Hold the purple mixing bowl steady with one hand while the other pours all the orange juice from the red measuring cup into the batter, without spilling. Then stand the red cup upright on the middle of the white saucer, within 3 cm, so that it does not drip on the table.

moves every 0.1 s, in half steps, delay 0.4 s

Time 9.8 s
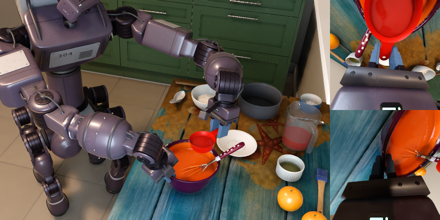C536 R508719464535589529568455557010e414674489 L548700492496599488444508582025e546675580

L496496502496500478500
L494496501495500475500
L494496501495500475500
L493496503496500478500
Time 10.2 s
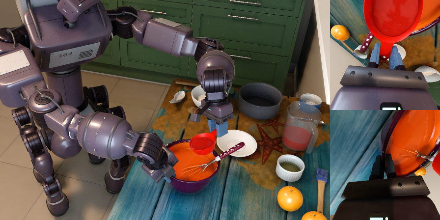C536 R508719464535589529568454557010e414674489 L548698491517597484447523582025e547674582

L492496502496500478500
L491496499496502478500
L491498499495502475500
L493496500494504477500e502492501
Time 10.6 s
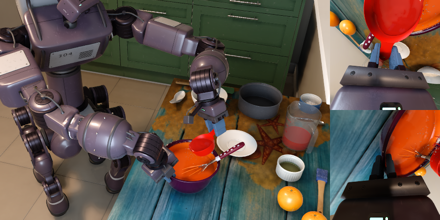C536 R508719464535589529568454557010e414674489 L547698491533592481452534581025e547673583

L491496499494506477500
L491490499494508477500
L489488498495508475500
L491486496493508474500
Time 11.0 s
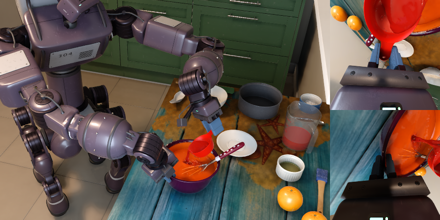C536 R508719464535589529568454557010e414674489 L545697491547585478459543580025e547673583

L487486494493512471500
L485488497490514469500
L484486499488516468500
L484488499489516466500
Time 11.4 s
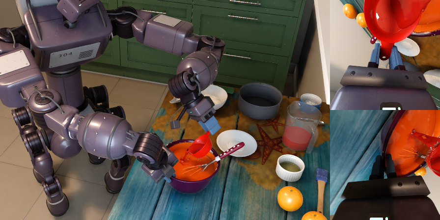C536 R508719464535589529568454557010e414674489 L543696491559575472471552580025e548672583

L481488499487516465500e504494508
L480488501485516466500
L481488504484516467500
L482490505484516467500
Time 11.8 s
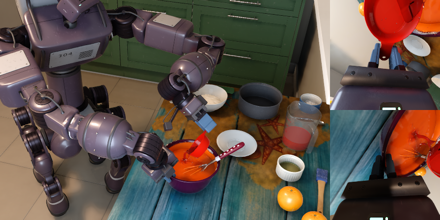C536 R508719464535589529568454557010e414674489 L540694490571560462490562578025e548672584

L479490505482518466500
L480492508482518466500
L480494508481516468500e506504516
L483496510481514470500e504504515
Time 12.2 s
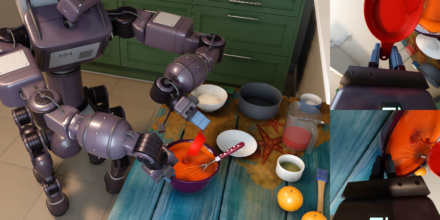C536 R508719464535589529568454557010e414674489 L537691491577538449514568571025e549671586

L486496510482514476500e505504513
L490500508488510482500e504506512
L492500504492506487500e501506506
L496498502494502494500e501502503
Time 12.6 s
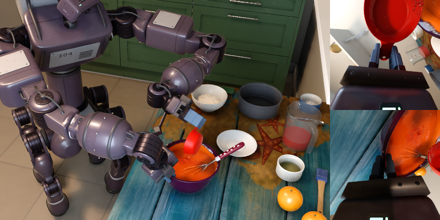C536 R508719464535589529568454557010e414674489 L533690492576513436538571560025e550673589

hold
hold
hold
L504500498502500504500
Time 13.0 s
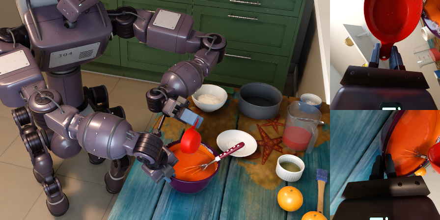C536 R508719464535589529568454557010e414674489 L530689493572496430552570550025e551674591

L506500494506500509500
L513500492513498516500
L518500488518496524500
L522502486521494529500
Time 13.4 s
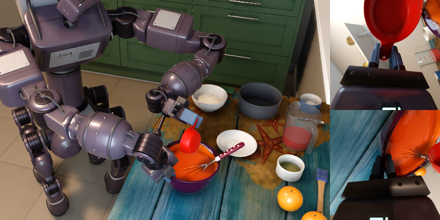C536 R508719464535589529568454557010e414674489 L530690494571495430552570549025e551674591

L522504486522492532500e500478493
L522506486524492533500
L522508488522490532500
L520510492521490533500
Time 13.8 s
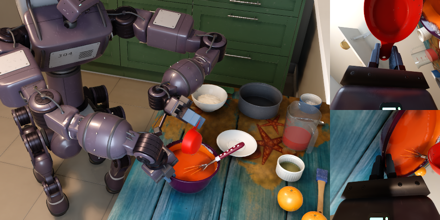C536 R508719464535589529568454557010e414674489 L533690492572508431545571555025e551672591

L519514493521488533500
L519514493521488533500
L521514495518488534500e496490488
L520510499518488534500
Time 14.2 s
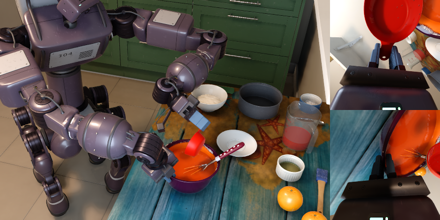C536 R508719464535589529568454557010e414674489 L537691489571534439525569568025e551669589

L522504503515488534500
L523498508515488534500
L532494517515488534500
L540492530515488534500
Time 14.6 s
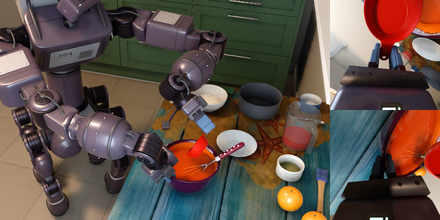C536 R508719464535589529568454557010e414674489 L541694488565558451504562578025e550668587

R500498500500502500534 L550494541514488536500
L558500554513488538500e515486542
L564508562513488538500e517486550
L567514569511488537500
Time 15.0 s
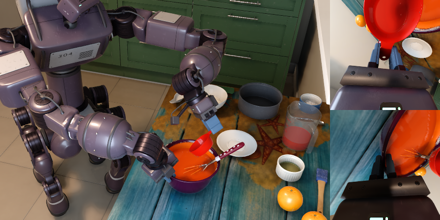C536 R508719464535589529568454557010e414674489 L546694489553577464483551584025e550666587

L566524574511488537500
L566532574511488537500
L565538575510486538500
R497488498 L561544575509486537500
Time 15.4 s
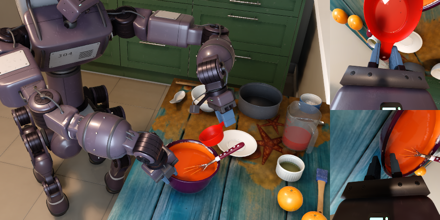C536 R508718464535589529569454557033e414674489 L557693499534591476464536586025e553664595

R492482494 L559554574508488534500e508508546
R485466490 L552566566506488531500
R473452487 L543572561503488524500
R461436486 L529578546503490517500
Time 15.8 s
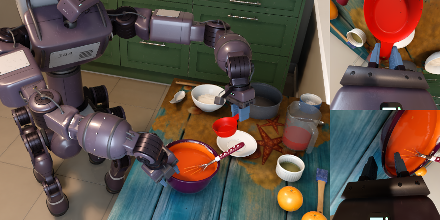C536 R508719464535589529569454557044e414674489 L570699514511598485450519584025e556665606

R448430487 L519574532502492511500
R438432492 L507564514
R432438497 L503552507500496500500
R434448501 L499532502
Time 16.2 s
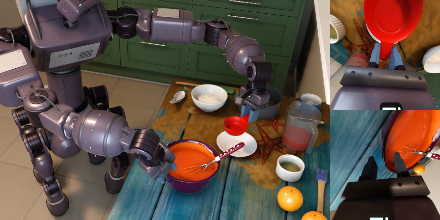C536 R505713463535589529569454556044e410672486 L581712527491599489440503580025e557668614

R445460504 L500520500
R459476506
R473486504
R486492503 L500500500
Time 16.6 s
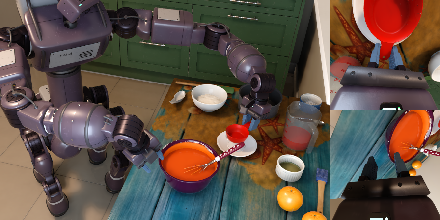C536 R494700461535589529569455557044e396666479 L583725532486598489436500577025e557673616

hold
R500500500 L500500500
R501502498
hold
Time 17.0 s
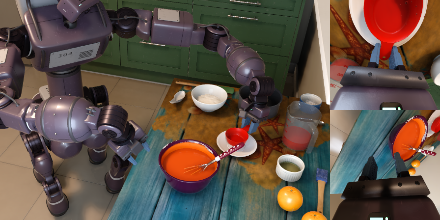C536 R485694462535589529569454557044e386664475 L583728532487599489436500577025e557674616

hold
L503500499499500502500
L506504499
L507512497
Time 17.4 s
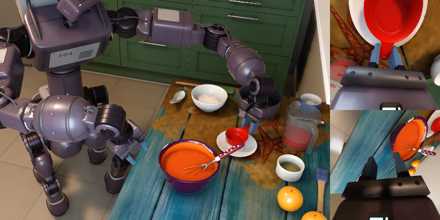C536 R484693462535589529569454557044e386664475 L583728532487599489436500577025e557674616

L506518499
L503522499
L502518501
L500514500
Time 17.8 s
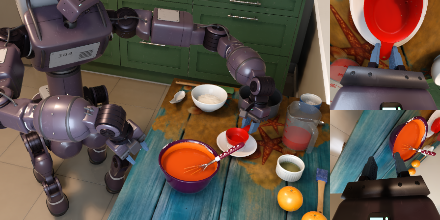C536 R484693462535589529569454557044e386664475 L584728532486598489436500577025e557674616

L500508500
hold
hold
hold
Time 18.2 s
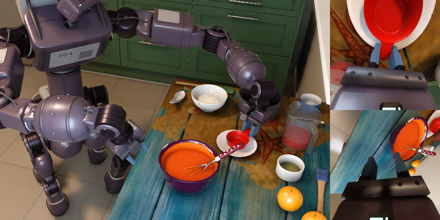C536 R484693462535589529569454557044e386664475 L585732532486598489436500577025e556676615

L500500500500500500523
hold
hold
hold
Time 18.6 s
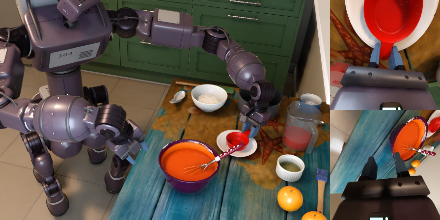C536 R484693462535589529569454557044e386664475 L585733532486598489436500577025e556677615

hold
hold
L500496500
L499486502
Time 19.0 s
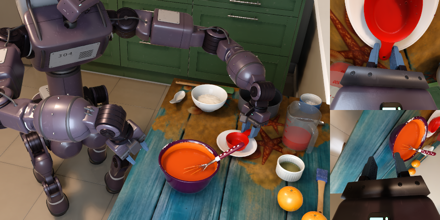C536 R484693462535589529569454557044e386664475 L585733532486598489436500577036e556677615

L498468503e503478507
L497450508
L497432519
L493424536
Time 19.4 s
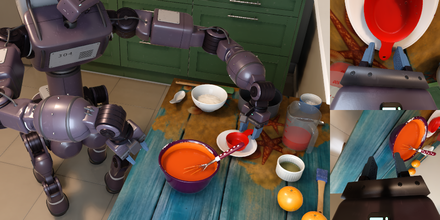C536 R484693462535589529569454557044e386664475 L585733532486598489436500577048e556677615

L490420551
L486426563
L484438566
L485454565
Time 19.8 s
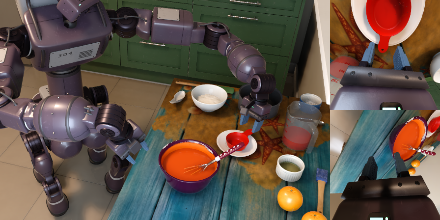C536 R484693462535589529569454557044e386664475 L584724533487598489436500577048e557672618

L487468552
L491480538
L495490521
hold
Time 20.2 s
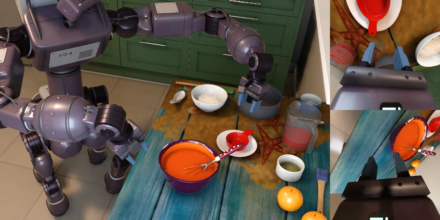C536 R484693462535589529569454557044e386664475 L581709545487598489436500577048e557661631

hold
hold
hold
hold
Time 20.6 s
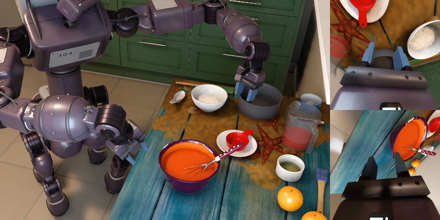C536 R484693462535589529569454557044e386664475 L579704553486598489436500577048e556654639

L500500500
hold
hold
hold
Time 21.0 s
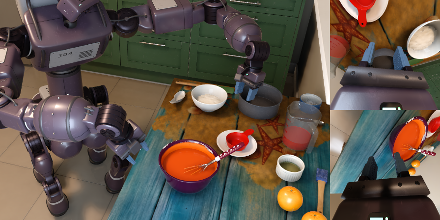C536 R484693462535589529569454557044e386664475 L579704553486598489436500577048e556654639

hold
hold
hold
hold
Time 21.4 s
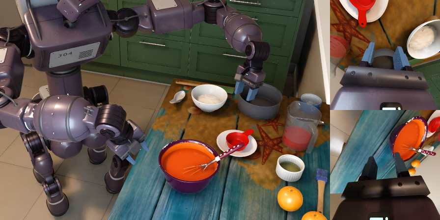C536 R484693462535589529569454557044e386664475 L579704553486598489436500577048e556654639

hold
hold
hold
hold
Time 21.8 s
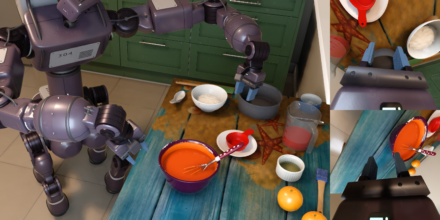C536 R484693462535589529569454557044e386664475 L579704553486598489436500577048e556654639

hold
hold
hold
hold
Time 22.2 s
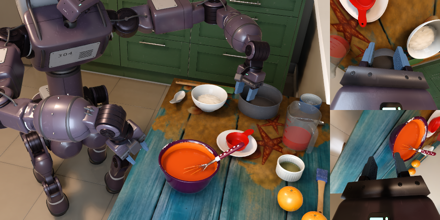C536 R484693462535589529569454557044e386664475 L579704553486598489436500577048e556654639

done
